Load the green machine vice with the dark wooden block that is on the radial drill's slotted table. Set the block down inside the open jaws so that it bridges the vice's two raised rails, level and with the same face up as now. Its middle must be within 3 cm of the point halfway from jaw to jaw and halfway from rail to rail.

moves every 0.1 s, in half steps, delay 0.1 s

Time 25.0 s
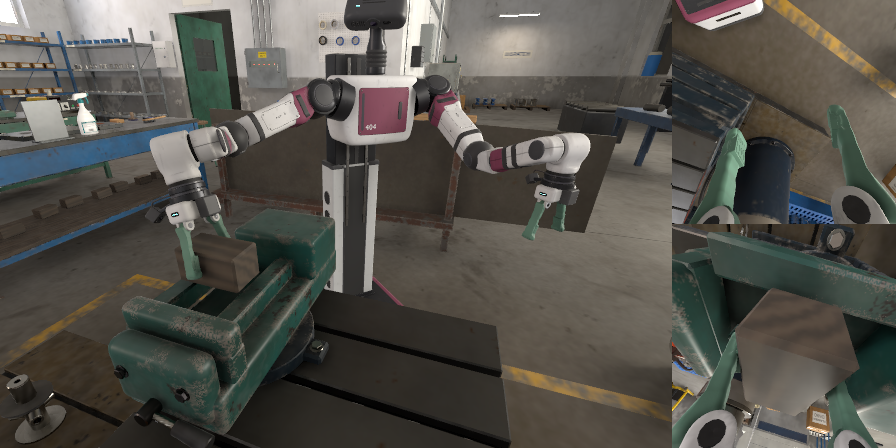C525 R443583384527593476538513592085e434536460 L634593441500600500590500543100e607554493

hold
R500502502498500500500
R500506502
R500506502
R500506502
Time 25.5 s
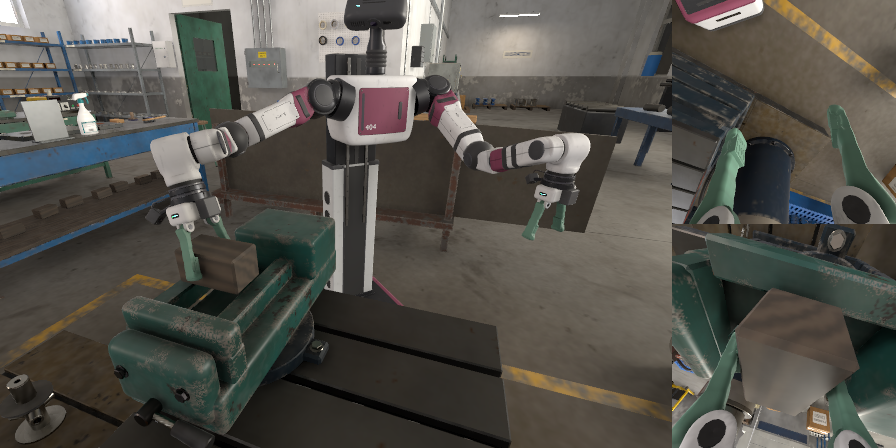C525 R443584384527593475538513591085e434536460 L634593441500600500590500543100e607554493

R500506502
R500504502
R500502502
R500502500
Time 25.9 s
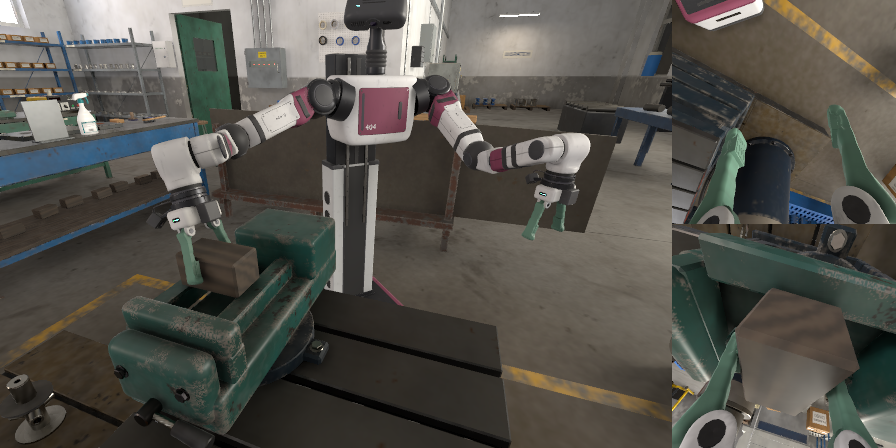C525 R443586384527593475538513591085e435537460 L634593441500600500591500543100e607554493

R500504500
R502504502
R502504502
R500498500
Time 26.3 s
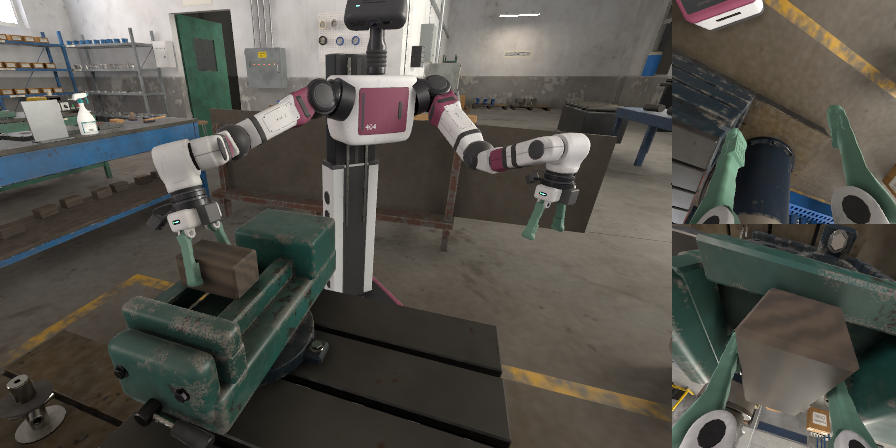C525 R443586384527593475538513591085e435538460 L634593441500600500591500543100e607554493

hold
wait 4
R500500502500500500515
hold
hold
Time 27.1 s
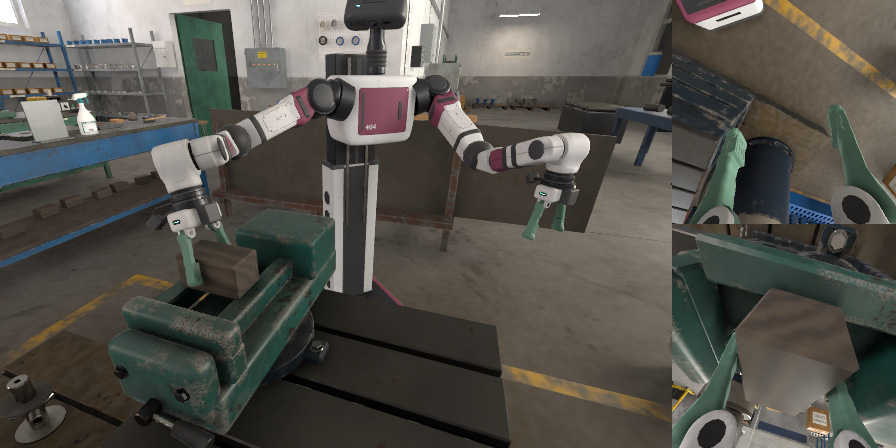C525 R443586384527593475538513591085e435538460 L634593441500600500590500543100e607554493

hold
R502500500
hold
hold
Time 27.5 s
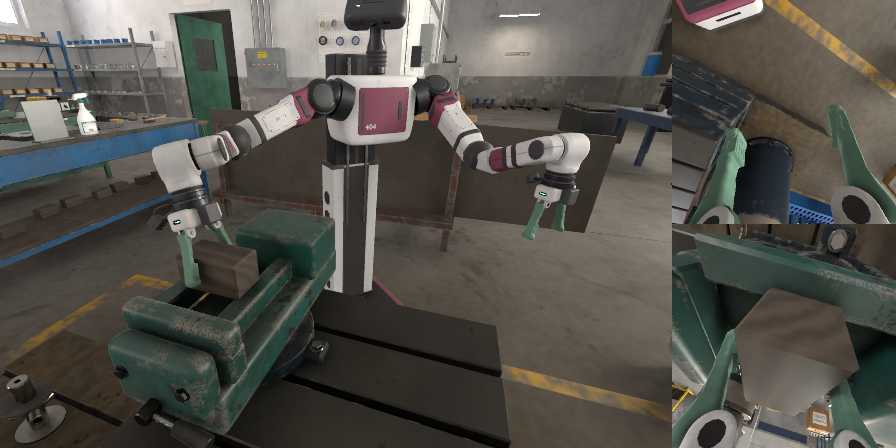C525 R443586384527593475538513591099e435538460 L634593441500600500590500543100e607554493

hold
R498496500
R494484502
R490470505
R484450509
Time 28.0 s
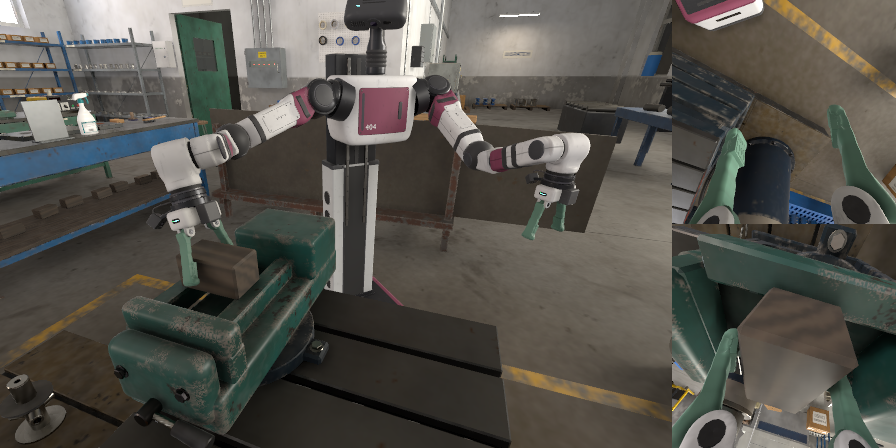C525 R443585384527593475538513591100e435537460 L634593441500600500591500543100e607554493

R475430511
R471418511
R471414511
R473420511
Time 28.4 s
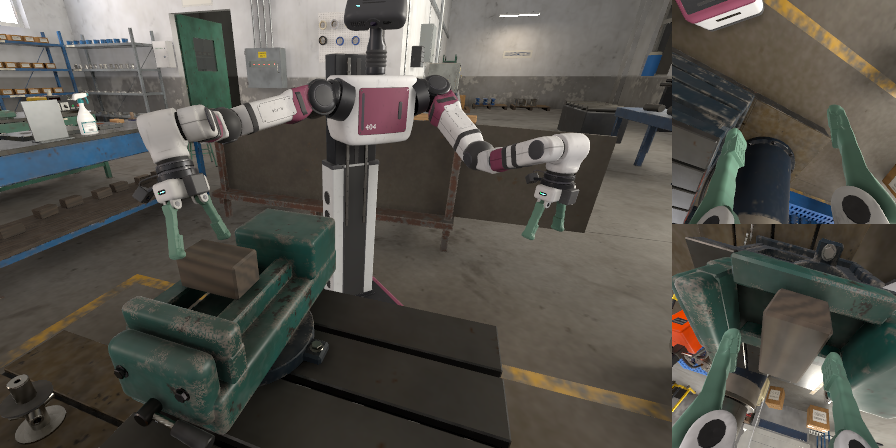C525 R438571386527593475538514591100e430527462 L634593441500600500591500543100e607554493

R478434509
R482450507
R488466505
R494484504
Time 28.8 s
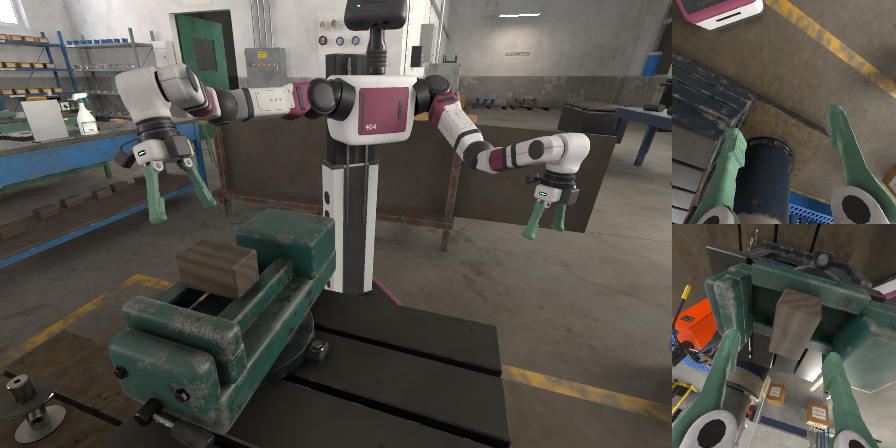C525 R433557388527593475538514591100e428516462 L634593441500600500591500543100e607554493

R498494500
hold
hold
hold
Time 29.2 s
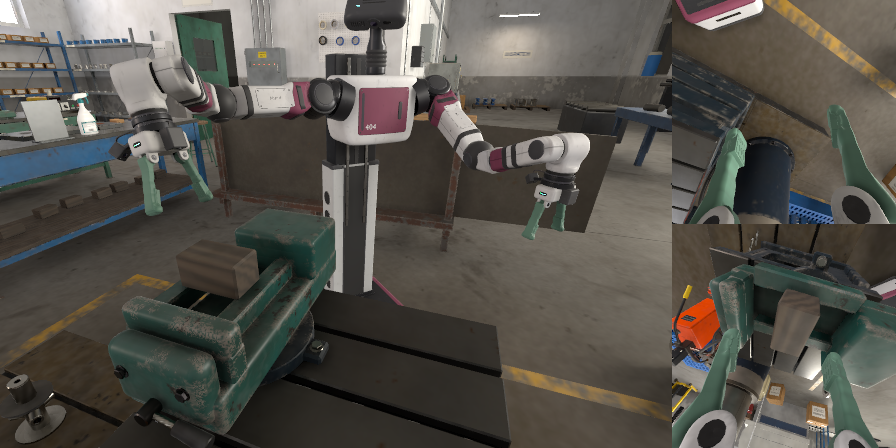C525 R432554388527593475538513591100e429515462 L634593441500600500590500543100e607554493

R500500500498500500500
hold
hold
hold
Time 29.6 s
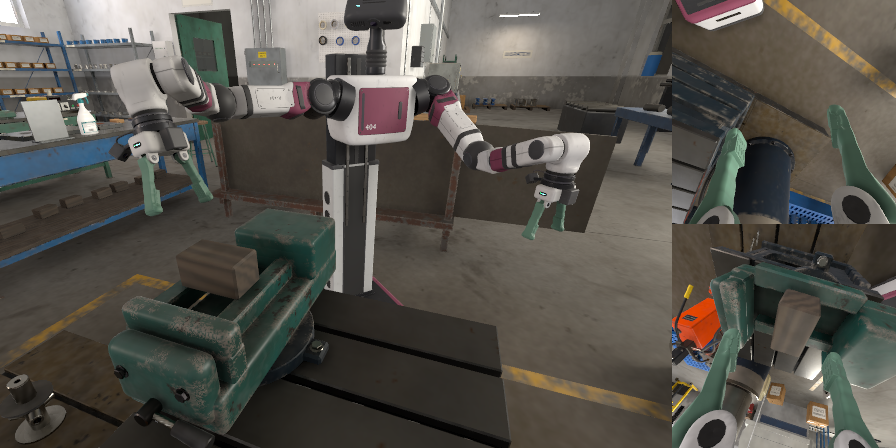C525 R432554388527593474538514591100e428515463 L634593441500600500590500543100e607554493

hold
hold
hold
hold
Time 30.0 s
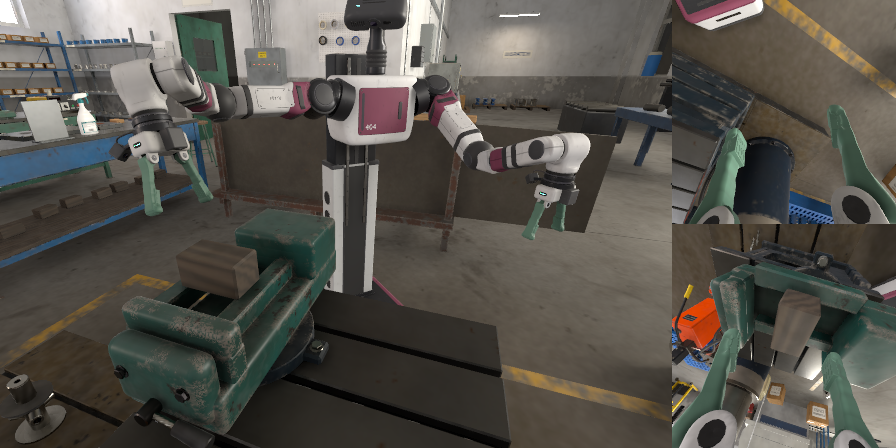C525 R432554388528593474538514591100e428515463 L634593441500600500590500543100e607554493

hold
hold
hold
hold
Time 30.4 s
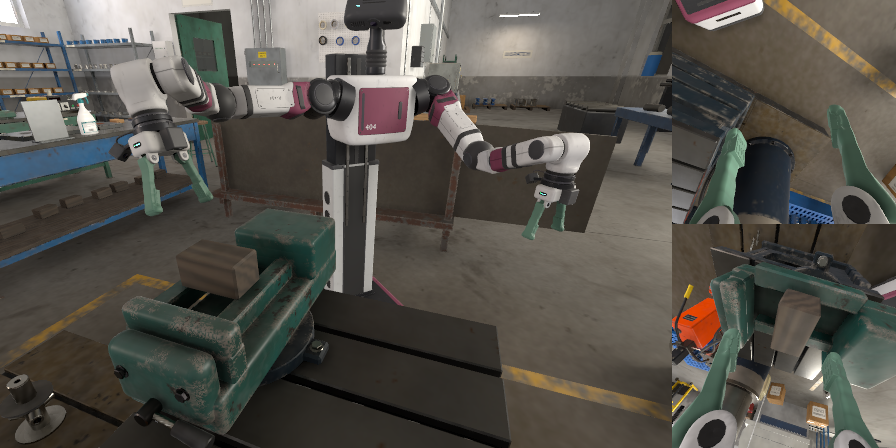C525 R432554388528593474538514591100e428515463 L634593441500600500590500543100e607554493

done
